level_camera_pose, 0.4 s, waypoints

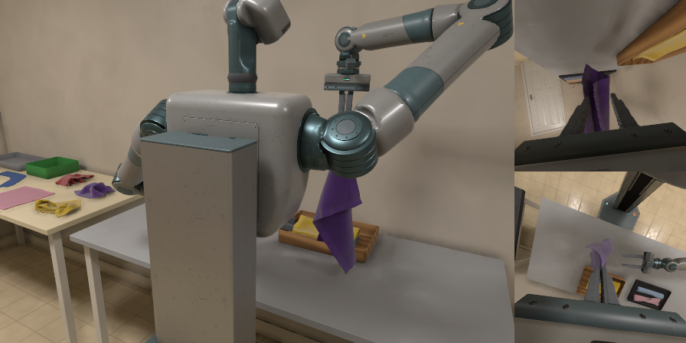R 265 195 1121, -1 100 0, -95 -1 31, 4. L 122 547 1208, 96 21 -21, 21 0 98, 50. Base. Camera 1532, 0 28 96, 100 -1 0
R566549530499600500405499531004 L531637552596521479521500598050 B500500500

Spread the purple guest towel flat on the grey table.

R566549530499600500405499530003 L538639547596521479521500598038
